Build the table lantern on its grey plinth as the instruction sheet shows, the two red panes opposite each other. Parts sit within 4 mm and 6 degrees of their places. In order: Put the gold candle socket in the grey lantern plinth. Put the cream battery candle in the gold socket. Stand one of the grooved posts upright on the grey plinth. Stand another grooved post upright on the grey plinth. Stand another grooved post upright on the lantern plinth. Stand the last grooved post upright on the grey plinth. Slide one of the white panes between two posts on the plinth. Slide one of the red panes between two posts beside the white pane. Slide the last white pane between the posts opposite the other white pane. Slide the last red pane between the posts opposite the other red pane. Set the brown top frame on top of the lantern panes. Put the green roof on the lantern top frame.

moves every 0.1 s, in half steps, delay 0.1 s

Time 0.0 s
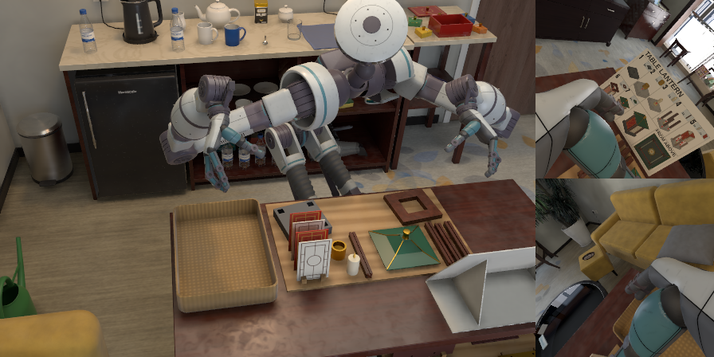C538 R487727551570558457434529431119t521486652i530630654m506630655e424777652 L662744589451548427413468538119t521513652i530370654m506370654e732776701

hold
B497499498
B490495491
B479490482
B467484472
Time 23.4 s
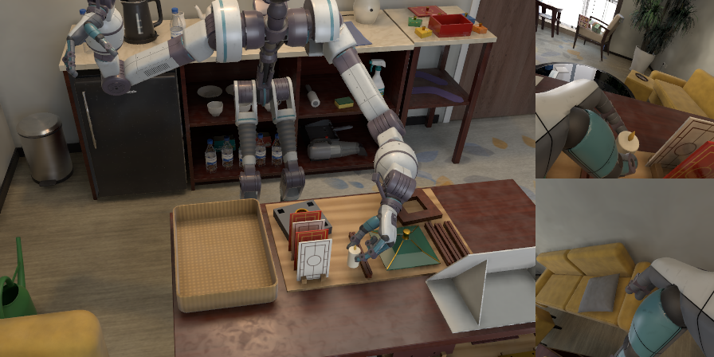C538 R363695651546557432411529465119t521486652i530630654m506630655e348758747 L573791535425560474466499594016t521467653i523417654m509446581e618777686

L500480500m500498499
L500458500
L500432500
L499422503
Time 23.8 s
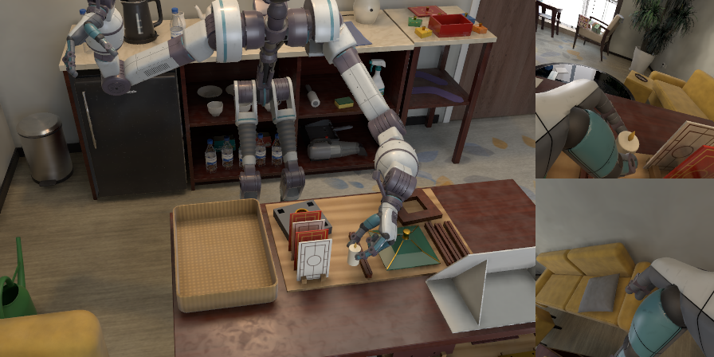C538 R363695651546557432411529465119t521486652i530630654m506630655e348758747 L573788535424560474466499594016t521467653i523417654m509444579e619776686

L496404508
L489396515
L480392528500498500500e527470496
L472398541
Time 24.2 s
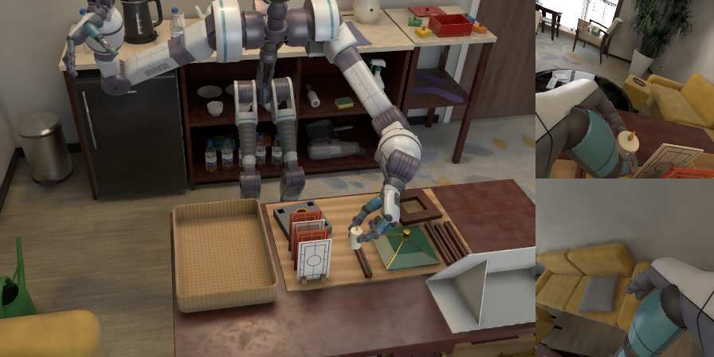C538 R363695651546557432411529465119t521486652i530630654m506630655e348758747 L572770536425560473466499594017t521467653i523417654m509444579e622771684

L460414559
L450428571
L442452581
L438470589
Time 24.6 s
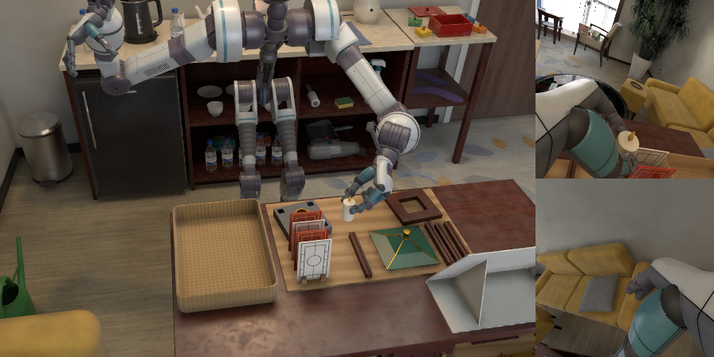C538 R363695651546557432411529465119t521486652i530630654m506630655e348758747 L564752547425560472465500594017t521467653i523417654m509444579e627769686

L434490594e515526536
L434500594e512530535
L433518593502500499500e506536537
L436536590e500544542
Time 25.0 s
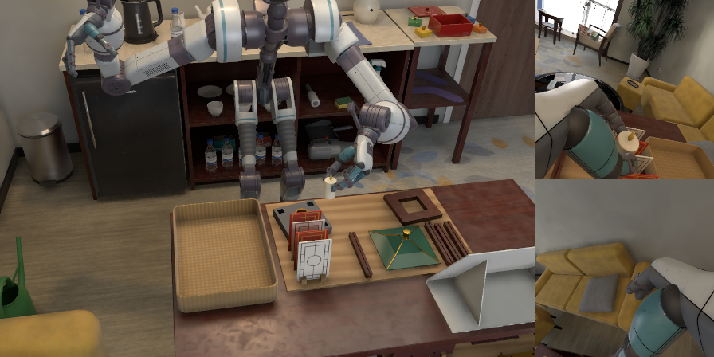C538 R363695651546557432411529465119t521486652i530630654m506630655e348758747 L552748565425560472465500594017t521467653i523417654m509444579e630774693

L442554581e497548548
L450572571e493552553
L460586552501502502500e491550555
L473590535e492546552
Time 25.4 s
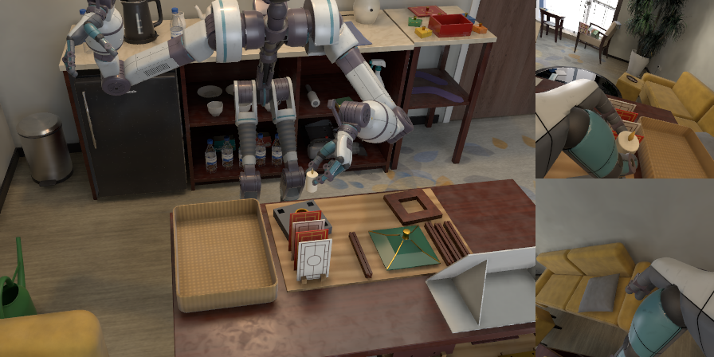C538 R363695651546557432411529465119t521486652i530630654m506630655e348758747 L540757582426561472464500593017t521467653i523417654m509444579e629784702

L486584519e493538543
L492570510e494528533
L497552502
L498540501
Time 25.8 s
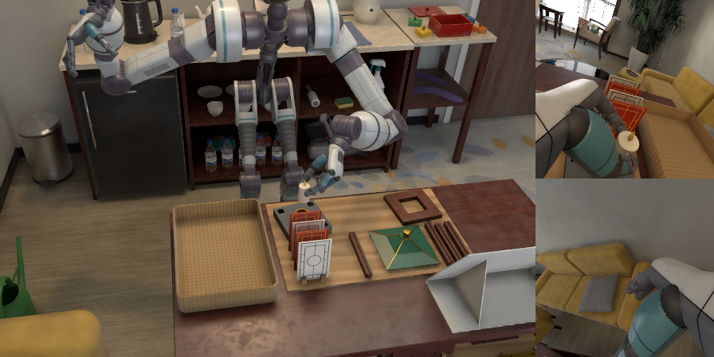C538 R363695651546557432411529465119t521486652i530630654m506630655e348758747 L536774587425561472465499594017t521467653i523417654m509444579e628792711

L500528500
L500520500
L500514500t503484496i502514497
L501514502
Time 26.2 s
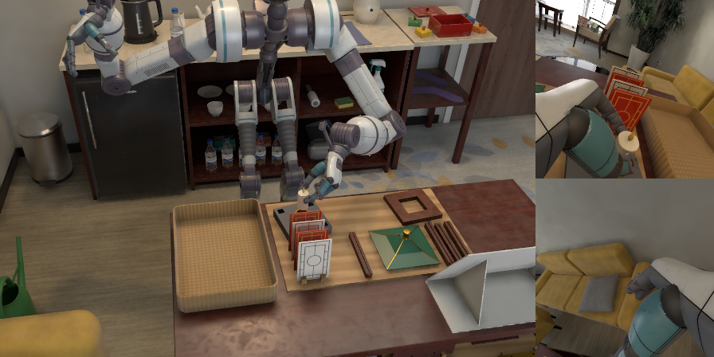C538 R363695651546557432411529465119t521486652i530630654m506630655e348758747 L536780587425561473465499594017t521467653i523417654m509444579e627794714

L500512500
L500512500
hold
hold
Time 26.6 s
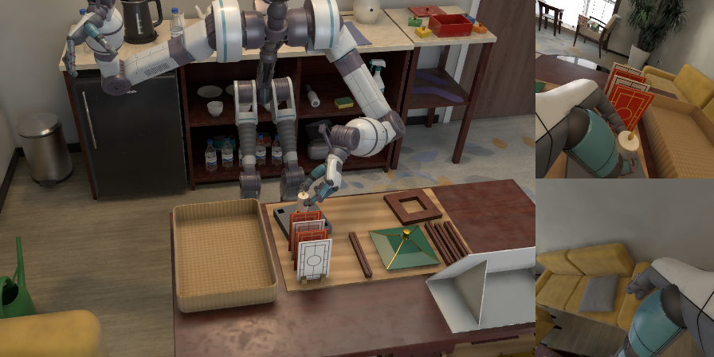C538 R363695651546557432411529465119t521486652i530630654m506630655e348758747 L536783587425561473465499594016t522467653i523416655m509444579e627795715

hold
L501502502498500497500
L501508502495500496500
L501514502
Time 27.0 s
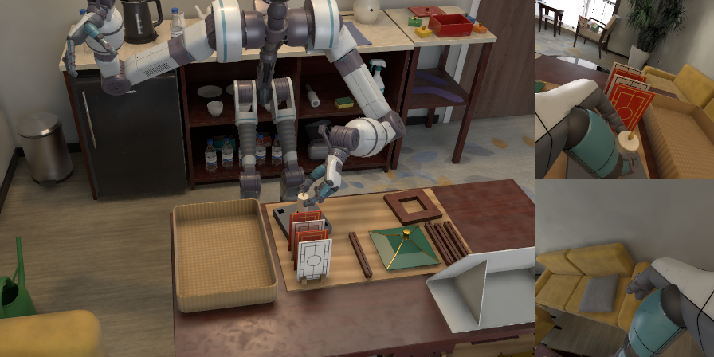C538 R363695651546557432411529465119t521486652i530630654m506630655e348758747 L536783587426561472465500594016t522467653i523416655m509444579e627795715

L500516500
L500516500
L500518500
L500518500
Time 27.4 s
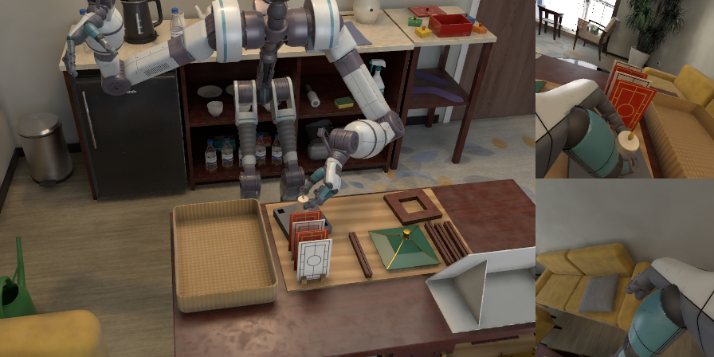C538 R363695651546557432411529465119t521486652i530630654m506630655e348758747 L536786587426561471465502594016t522467653i523416655m509444579e627796717

L500518500
L500516500
L500516500
L500510500
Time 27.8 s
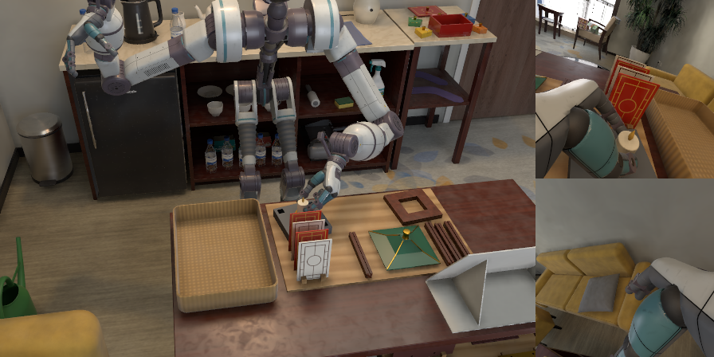C538 R363695651546557432411529465119t521486652i530630654m506630655e348758747 L536790587426561471465501594016t522467653i523416655m509444579e626797718

hold
Lt500485496i502515496
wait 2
Lt500493499i501508499
Lt501500500i500500501
L500498500t500501500i500499500
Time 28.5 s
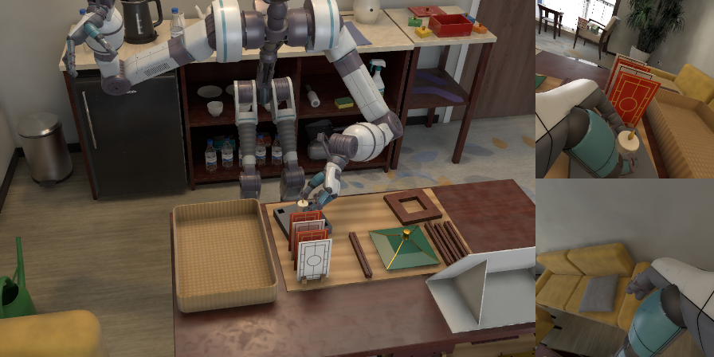C538 R363695651546557432411529465119t521486652i530630654m506630655e348758747 L536791587426561471465502594017t522467653i523416655m509444579e626798719

hold
L499496498t500501500i500500499
L499490498499500498500i500499500e505494494
L500472500t500505500i499495500m500500501e510486486
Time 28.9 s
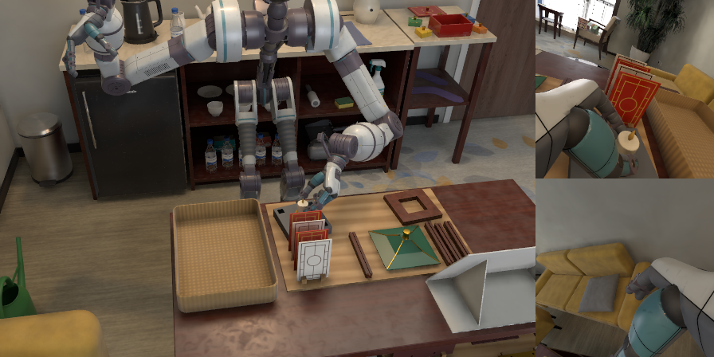C538 R363695651546557432411529465119t521486652i530630654m506630655e348758747 L536791587426561471465502594020t522469653i523414655m509444579e626798719

L503454501497502495500t500507500i499493500m500501506
L508450497493510486500t499505500i499496500m500500507
L513458494487516475500t499497500i500503500m500501512
L521470488485520471500t500494500i501506500
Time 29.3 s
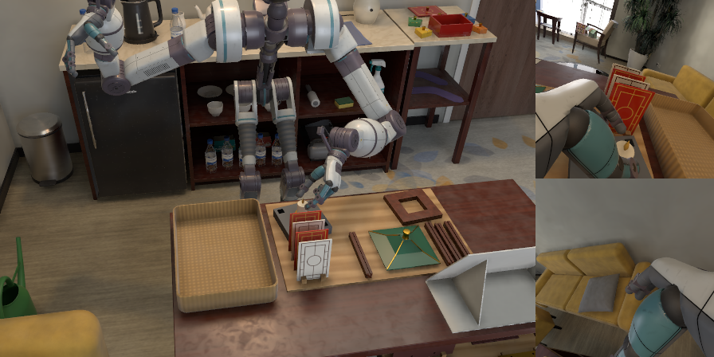C538 R363695651546557432411529465119t521486652i530630654m506630655e348758747 L537783587428564471467506594028t522475653i522408655m509445584e629794715

L525482487484520470500t500494500i501506500
L529490485484522470500t500499500i500502500
L528496488484522470500t500494499i501506499m500500499
L528498488482520471500t499498500i500502500m499500500
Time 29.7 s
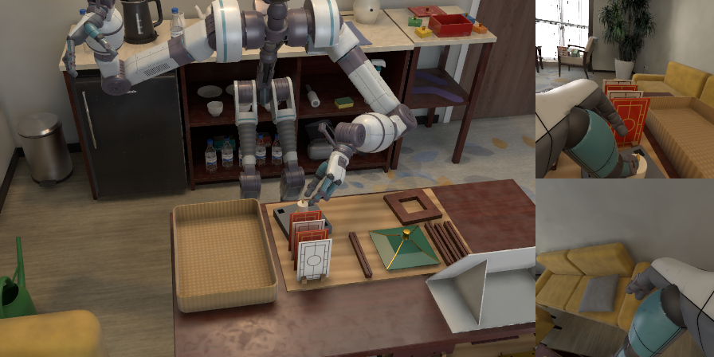C538 R363695651546557432411529465119t521486652i530630654m506630655e348758747 L542779585439575473483522596019t522469653i523414655m509445593e636784711

L524500489482520471500t500496499i501505499m500500499
L524502489484520470500t500501500i500499500m500500501
L522500490484520470500
L522502490484520470500
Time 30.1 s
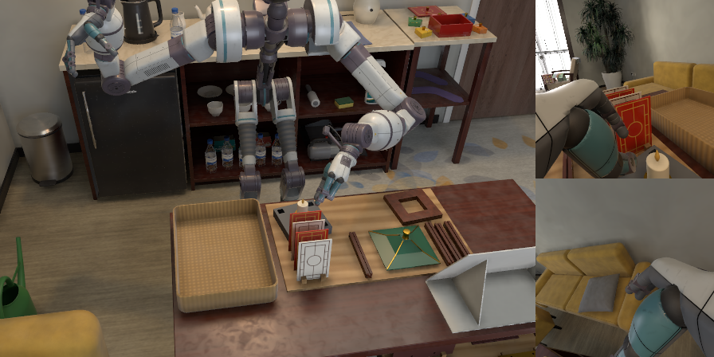C538 R363695651546557432411529465119t521486652i530630654m506630655e348758747 L547780582452583471503534594013t522465653i523418654m509445592e643776709

L520504491484522470500
L522504490484522470500
L523506491484520470500e525458495
L522506492482520471500
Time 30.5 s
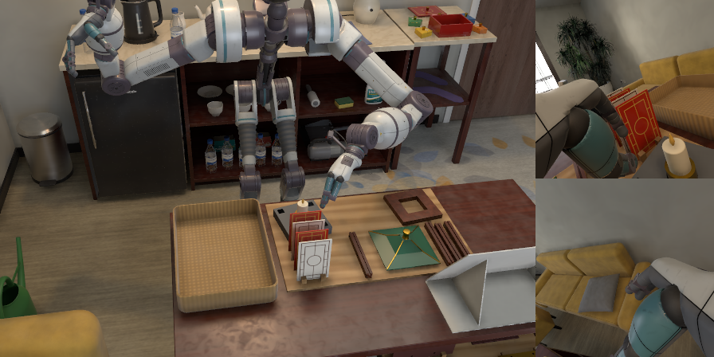C538 R363695651546557432411529465119t521486652i530630654m506630655e348758747 L552781580466588467525542587015t522467653i523417654m509445593e648768708

L520506494482520471500
L519506492484520470500
L519506492484520470500
L520506491484520470500
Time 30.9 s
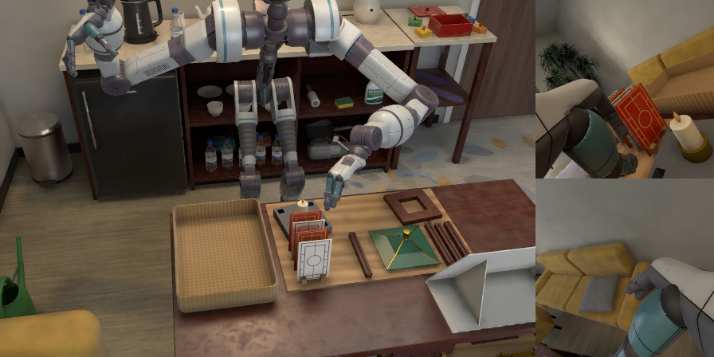C538 R363695651546557432411529465119t521486652i530630654m506630655e348758747 L557782578479589460545545577015t522467653i523417654m509445593e652761707

L520510491484522470500
L522510492484520470500
L522510492484520470500
L520510494484520470500
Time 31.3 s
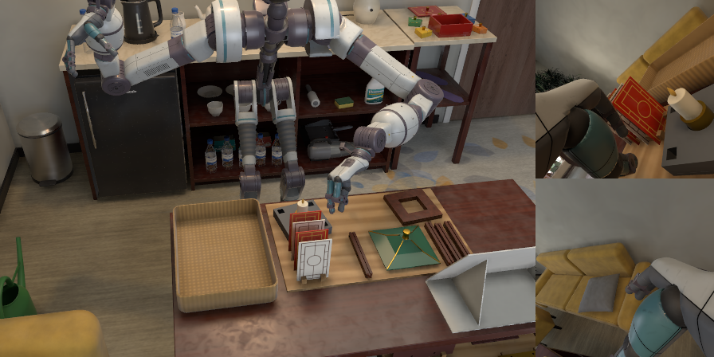C538 R363695651546557432411529465119t521486652i530630654m506630655e348758747 L562784576492587452565541564015t522467653i523417654m509445593e655754706

L520510491484520470500
L522514492484520470500
L523514491484520470500
L524516493484522470500
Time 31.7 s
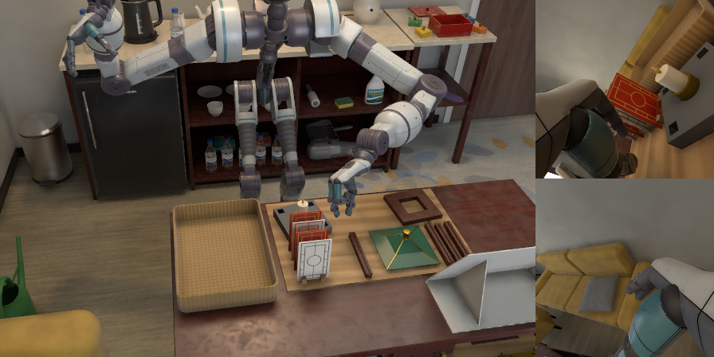C538 R363695651546557432411529465119t521486652i530630654m506630655e348758747 L566786574503581442581532549015t522467653i523417654m509445593e657749705

L523516491484520470500
L523520491484520470500
L522526492484520470500
L522528492485520471500
